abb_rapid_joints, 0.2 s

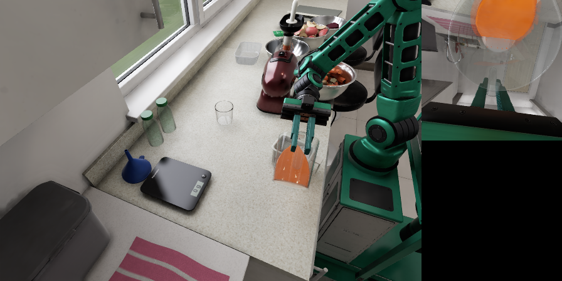R joints 46 17 61 137 -71 1 -57, 561 326 1153, -8 100 -3, -100 -8 0, 22. Camera 585 756 1603, 33 -60 -73, -91 -41 -7
MoveAbsJ [45.7,17.2,61.1,136.7,-70.8,1.5,-57.5], vmax, fine, tool0;
g_MoveTo 21.9;

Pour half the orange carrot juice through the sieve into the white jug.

MoveAbsJ [45.7,17.8,61.1,136.9,-71.3,1.3,-58.2], vmax, fine, tool0;
g_MoveTo 0.2;
